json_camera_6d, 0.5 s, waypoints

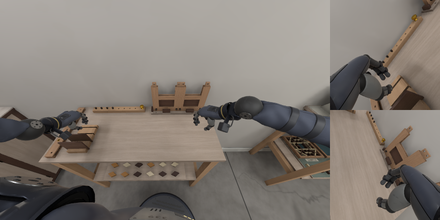R 178 74 537, 0 67 74, -69 -54 48, 31, tips 15 24 124, 24 70 125, 6 70 125, -10 40 66, -21 39 59. L -447 80 600, -13 49 86, -26 82 -50, 17, tips 15 -31 124, 23 -63 125, 6 -63 125, -10 -40 66, -22 -39 59. Base. Head 12 47. Camera 617, 0 -68 -73
{"right": {"position": [0.178, 0.074, 0.537], "rotation": [-0.724, 0.515, -0.459, -0.690, -0.538, 0.485], "gripper": 0.031, "thumb": [0.015, 0.024, 0.124], "index": [0.024, 0.070, 0.125], "middle": [0.006, 0.070, 0.125], "ring": [-0.010, 0.040, 0.066], "little": [-0.021, 0.039, 0.059]}, "left": {"position": [-0.447, 0.080, 0.600], "rotation": [0.956, 0.292, -0.022, -0.263, 0.823, -0.503], "gripper": 0.017, "thumb": [0.015, -0.031, 0.124], "index": [0.023, -0.063, 0.125], "middle": [0.006, -0.063, 0.125], "ring": [-0.010, -0.040, 0.066], "little": [-0.022, -0.039, 0.059]}, "base": [0.000, 0.000, 0.000], "head": [0.209, 0.821]}

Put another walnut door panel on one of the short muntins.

{"right": {"position": [0.184, 0.081, 0.534], "rotation": [-0.701, 0.525, -0.483, -0.713, -0.516, 0.475], "gripper": 0.031, "thumb": [0.015, 0.023, 0.124], "index": [0.024, 0.070, 0.125], "middle": [0.006, 0.070, 0.125], "ring": [-0.010, 0.040, 0.066], "little": [-0.021, 0.040, 0.059]}, "left": {"position": [-0.480, 0.114, 0.580], "rotation": [1.000, -0.010, 0.015, 0.017, 0.801, -0.598], "gripper": 0.018, "thumb": [0.015, -0.031, 0.124], "index": [0.023, -0.062, 0.125], "middle": [0.006, -0.063, 0.125], "ring": [-0.010, -0.040, 0.066], "little": [-0.021, -0.039, 0.059]}, "base": [0.000, 0.000, 0.000], "head": [0.211, 0.820]}
